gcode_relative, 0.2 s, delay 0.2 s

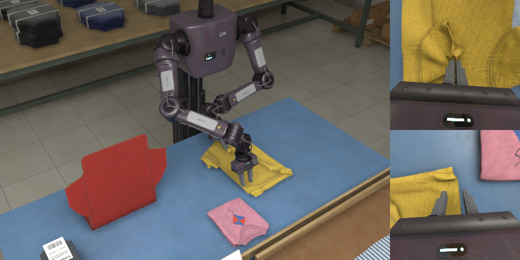R 584 -151 57, 21 5 -98, 0 -100 -5, 32. L 311 -58 29, 43 18 -88, 0 -98 -21, 2. Base. Camera 1588 -1091 1350, -67 45 -60, 56 83 -1

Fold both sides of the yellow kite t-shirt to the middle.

T2 G91 G1 X0.0 Y0.0 Z0.0 A0.0 B0.0 C0.0 S16.9
